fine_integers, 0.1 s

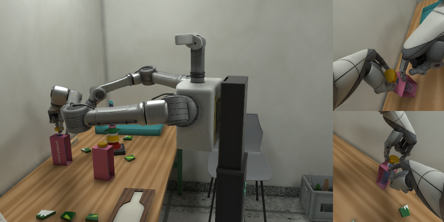R 708 -50 950, -15 25 -96, 92 40 -4, 0, tips 27 85 102, 31 118 132, 5 44 70, -11 40 64. L 798 4 983, 0 0 -100, -82 58 0, 27, tips 14 -20 134, 16 -78 135, 7 -49 68, -11 -47 60. Base. Camera -230 1355 1494, 29 -92 -26, -95 -30 -1
70801,-4995,94985,-15823,-23974,-1852,0,2721,8518,10164,3081,11805,13162,541,4374,7042,-1107,4028,6353,79754,384,98338,14438,-27861,44,2666,1363,-2035,13388,1624,-7784,13529,682,-4859,6762,-1084,-4704,6006,0,0,0

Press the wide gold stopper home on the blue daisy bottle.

70819,-5011,94865,-15829,-23951,-1761,0,2732,8493,10183,2989,11673,13220,557,4353,6953,-1111,4078,6400,79764,348,97635,14441,-27863,37,1152,1463,-4136,12887,1871,-5822,13070,684,-4829,6826,-1082,-4711,6007,-1,-1,3
